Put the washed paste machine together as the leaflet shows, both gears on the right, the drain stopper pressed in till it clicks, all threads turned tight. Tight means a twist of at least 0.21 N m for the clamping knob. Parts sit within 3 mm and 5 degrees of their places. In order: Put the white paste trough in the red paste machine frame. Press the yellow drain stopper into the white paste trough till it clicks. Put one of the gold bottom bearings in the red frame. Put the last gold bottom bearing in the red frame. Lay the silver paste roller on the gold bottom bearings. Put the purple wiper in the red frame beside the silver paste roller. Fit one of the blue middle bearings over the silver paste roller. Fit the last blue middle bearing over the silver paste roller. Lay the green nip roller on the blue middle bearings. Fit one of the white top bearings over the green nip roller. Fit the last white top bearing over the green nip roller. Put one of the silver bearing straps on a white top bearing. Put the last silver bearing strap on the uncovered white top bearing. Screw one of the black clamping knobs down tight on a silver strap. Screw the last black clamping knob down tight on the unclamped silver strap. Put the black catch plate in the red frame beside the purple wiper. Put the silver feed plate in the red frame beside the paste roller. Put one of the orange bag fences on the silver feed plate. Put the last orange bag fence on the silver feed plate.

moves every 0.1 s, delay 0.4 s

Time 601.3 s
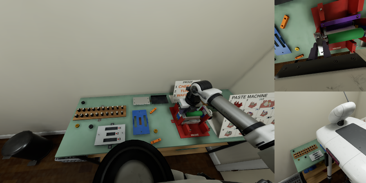C547 R574633325500600503600500508017e588564235

R497484501
R486483502500499500500
R471487504500498500500
R455494507500495500500
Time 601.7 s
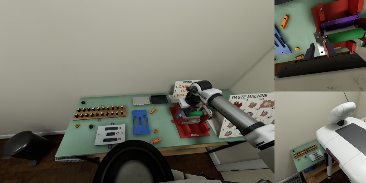C547 R574633326500600503600500508039e588564235

R444500509499492500500
R439505509499488500500
R438507509500486500500
R439508509500485501500
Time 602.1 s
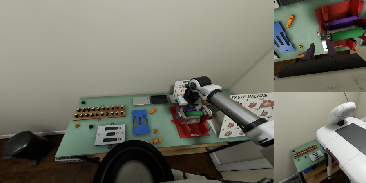C547 R568627326500600503600500510039e587560237

R439509508499484501500
R439510507499484500500
R438510506500485500500
R438509504500485500500e485507555
